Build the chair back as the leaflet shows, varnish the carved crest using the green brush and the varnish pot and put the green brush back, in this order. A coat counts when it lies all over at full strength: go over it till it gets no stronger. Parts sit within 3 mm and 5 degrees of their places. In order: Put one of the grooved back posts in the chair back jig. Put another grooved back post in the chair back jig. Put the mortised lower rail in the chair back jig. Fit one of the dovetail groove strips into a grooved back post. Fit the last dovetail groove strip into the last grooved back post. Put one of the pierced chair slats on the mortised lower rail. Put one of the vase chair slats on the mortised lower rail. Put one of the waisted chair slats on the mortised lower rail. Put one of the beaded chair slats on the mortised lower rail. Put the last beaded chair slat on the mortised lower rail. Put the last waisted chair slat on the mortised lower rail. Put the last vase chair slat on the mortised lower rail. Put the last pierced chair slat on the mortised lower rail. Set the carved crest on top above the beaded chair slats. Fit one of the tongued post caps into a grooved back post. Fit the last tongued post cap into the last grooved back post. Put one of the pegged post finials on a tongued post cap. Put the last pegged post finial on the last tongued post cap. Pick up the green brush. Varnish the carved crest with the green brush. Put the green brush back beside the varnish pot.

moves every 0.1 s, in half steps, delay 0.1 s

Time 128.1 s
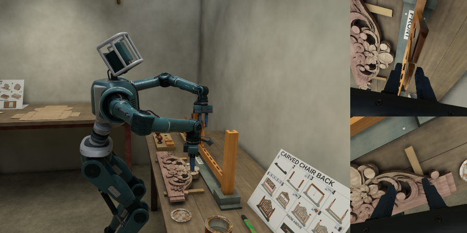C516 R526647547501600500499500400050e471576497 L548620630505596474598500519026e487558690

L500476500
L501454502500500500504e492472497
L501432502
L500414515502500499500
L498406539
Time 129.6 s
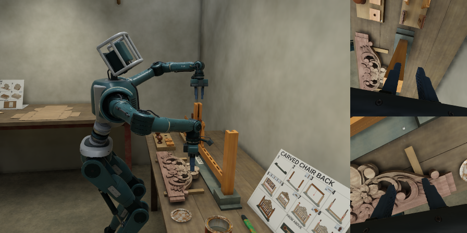C516 R526647547501600500499500400050e471576497 L544589685503599486598499518030e472543716

L493550619509500501500
L493556614509500501500
L493560614507500502500e485526532
L492560612507500502500
L493562614507500502500
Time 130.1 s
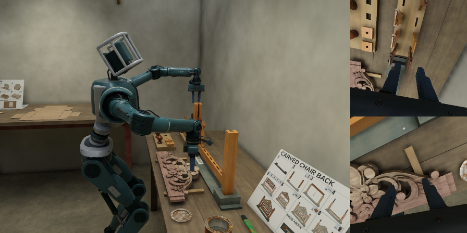C516 R526647547501600500499500400050e471576497 L542603717502600492598500517030e466551728

L494566610507500502500
L493568604509500501500
L494568590
L496562568504500500500
L499548535504500500500
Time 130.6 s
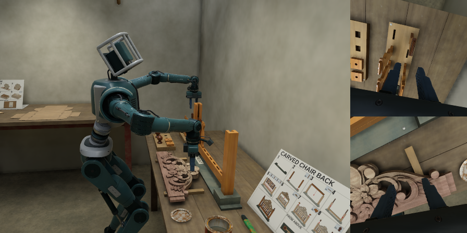C516 R526647547501600500499500400050e471576497 L539621746500600498598500517030e466562732

L501528513
L500512504
L500502500
hold
hold
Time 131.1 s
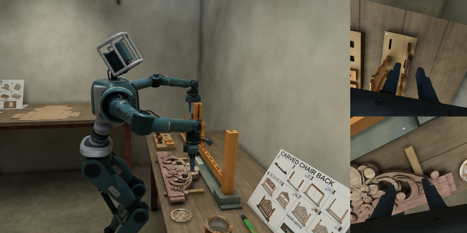C516 R526647547501600500499500400050e471576497 L539628750500600500598500517030e466566732

hold
hold
L499500498
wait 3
L500508500
L500520500
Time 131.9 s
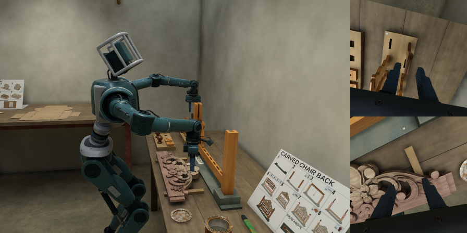C516 R526647547501600500499500400050e471576497 L539628750500600500598500517030e466565732

L500534500
L500542500
L500538500
L502524499500500500470
L500512500
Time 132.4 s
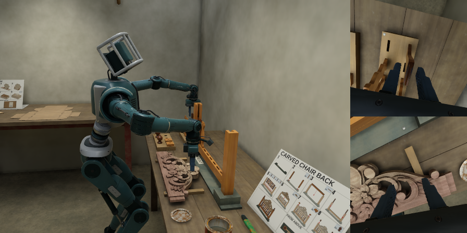C516 R526647547501600500499500400050e471576497 L539637750500600500598500517030e467570732

L500504500
hold
hold
hold
R500500500501502502500
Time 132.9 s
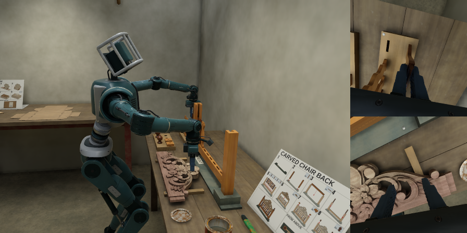C516 R526647547501600500499500400050e471576497 L539638750500600500598500517009e467570732

R500500500501512502500
R500500500500524500500 L500498500
R500500500500540500500 L500486500
R500500500500552500500 L500472500
R500500500500556500500 L498460501
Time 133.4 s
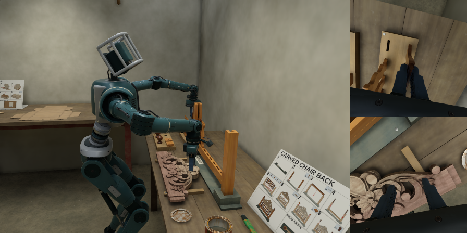C516 R526647547501600501476501403050e471576497 L539636750500600500598500518009e467570732

R500500500500556500500 L494456500
R500500500500558500500 L472460500e467466526
R500500500500556500500 L447468497e440460545
R500500500500544500500 L422474487
R500500500498532501500 L406478474498498501500
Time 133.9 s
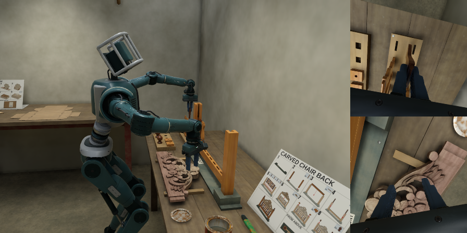C516 R526647547501600501430501428050e471576497 L531626750501600501598499517009e459562738

R500500500500518500500 L406478451
R500498500500506500500 L414478424
L434478401
L452480388e480484504
L467482382e505476492
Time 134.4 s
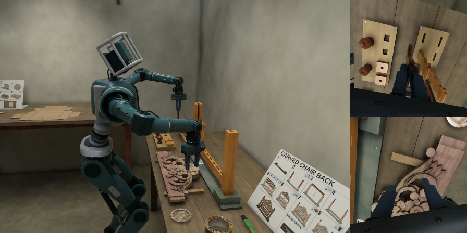C516 R526647547500600500422500437050e472576497 L510620731501600500598499518009e438558749

L476484378498498501500e523472482
L482484378
L485484375
L485484373
L484484375
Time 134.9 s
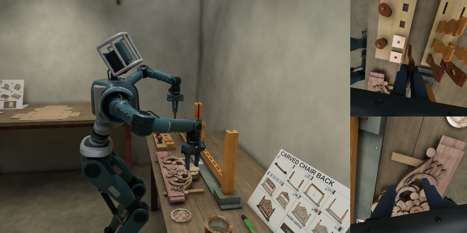C516 R526647547500600500423500437050e472576497 L504616697501600500598499519009e444551744

L483486384e553464449
L485488396
L490490420
L494494451
L497496475
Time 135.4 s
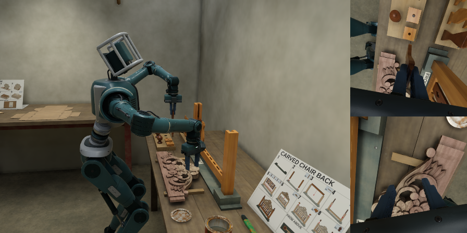C516 R526647547500600500423500437050e472576497 L501612670500600500598500519009e458543731

hold
hold
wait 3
B500498500
B501495500
B503490500
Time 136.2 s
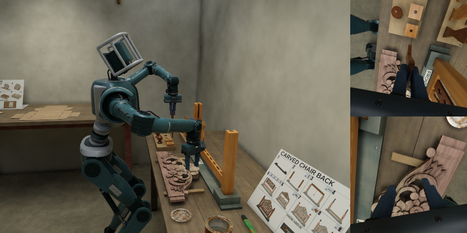C516 R526647546501600500423500437050e472576497 L501612668500600499598500519009e459542729

R500502500 B504484500
B505479500
B505476500
B506473500
B507470500
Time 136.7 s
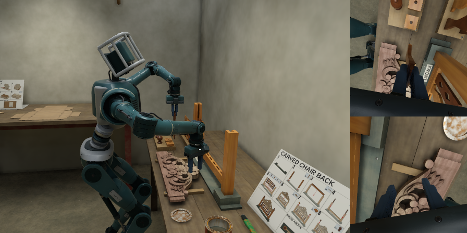C516 R530647538501600500423500437050e475576489 L504612660500600499598500519009e463542721

B508467500
B508464500
B508463499
B508463499
B509463500
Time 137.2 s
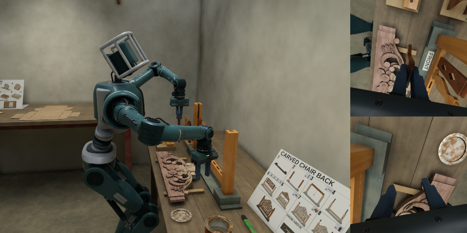C516 R538647521500600500423500437050e483576471 L512612643500600499598500519009e471542704

B509464500
B508466500
B507467500
B507469500
B506472500
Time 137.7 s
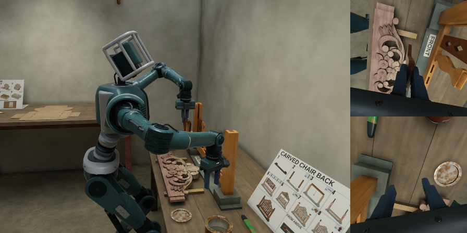C516 R546647502501600500423500437050e491576453 L520612624500600499598500519009e479542686

B506476500
B505480500
B504485500
B502489500
B501493500
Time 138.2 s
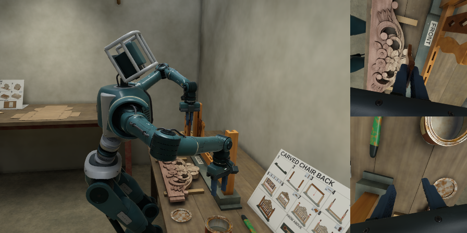C516 R551647491500600500423500437050e496576442 L525612613500600500598500519009e484542674

hold
hold
hold
hold
hold
